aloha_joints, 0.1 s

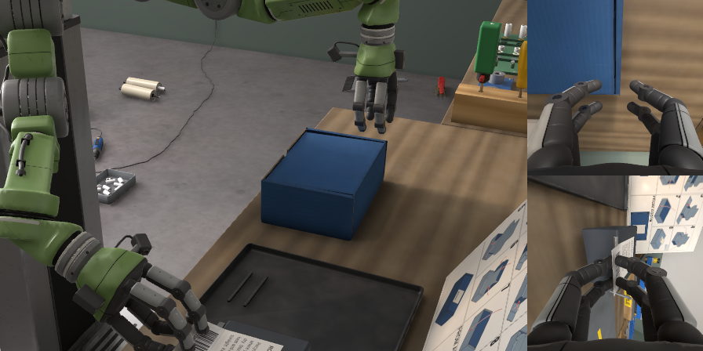R joints 56 -22 46 69 76 -73 -48, 500 -487 832, 88 0 -47, 47 -1 88, 0, tips 18 -6 146, 18 7 146, -18 7 146, -18 -6 146. L joints -6 -2 75 34 45 -128 -39, 564 147 876, 7 0 -100, 1 100 0, 39, tips 19 28 147, 18 -27 146, -18 -27 147, -18 27 146. Torso joints 675. Base. Camera 834 -1090 1409, -33 82 -46, 93 37 1
[-0.106, -0.043, 1.311, 0.585, 0.794, -2.233, -0.680, 0.31, 0.019, 0.028, 0.147, 0.018, -0.027, 0.146, -0.018, -0.027, 0.147, -0.018, 0.027, 0.146, 0.975, -0.376, 0.809, 1.200, 1.330, -1.272, -0.845, 0.00, 0.018, -0.006, 0.146, 0.018, 0.007, 0.146, -0.018, 0.007, 0.146, -0.018, -0.006, 0.146, 0.675, 0.000, 0.000, 0.000]

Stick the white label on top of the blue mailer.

[-0.105, -0.049, 1.316, 0.589, 0.795, -2.235, -0.680, 0.31, 0.019, 0.028, 0.147, 0.018, -0.028, 0.146, -0.018, -0.028, 0.147, -0.018, 0.027, 0.146, 0.999, -0.432, 0.879, 1.265, 1.332, -1.353, -0.760, 0.00, 0.018, 0.003, 0.142, 0.018, -0.006, 0.139, -0.018, -0.006, 0.140, -0.018, 0.005, 0.140, 0.675, 0.000, 0.000, -0.001]
